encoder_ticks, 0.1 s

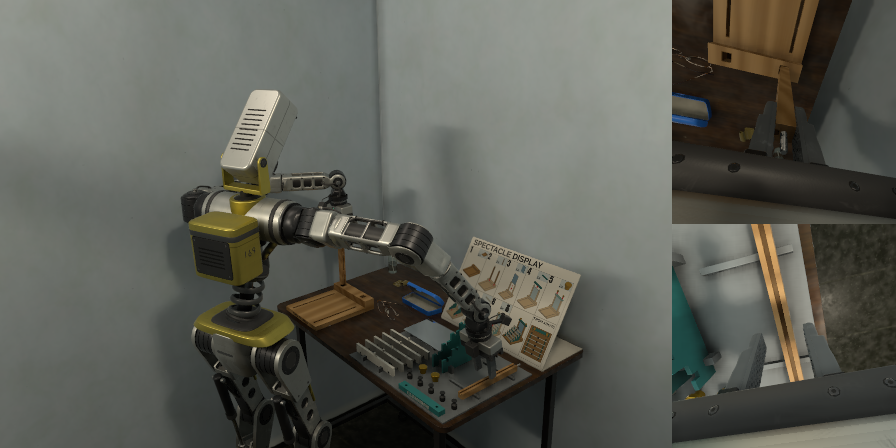R joints 53 98 -107 81 113 -27 -8, 221 -641 66, 19 -8 -98, -39 -92 0, 41. L joints 88 8 -90 60 -92 89 -151, 539 27 250, 0 0 -100, 39 92 0, 17. Torso joints 455. Base. Camera -1162 -1115 1018, 78 53 -33, 55 -84 -6
2648,3168,833,2965,3338,1740,1956,41,3045,2136,1024,2730,1004,3058,334,17,455,0,0,2048

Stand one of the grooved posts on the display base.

2645,3167,838,2965,3326,1735,1967,41,3046,2136,1024,2731,1005,3058,334,0,455,0,0,2048
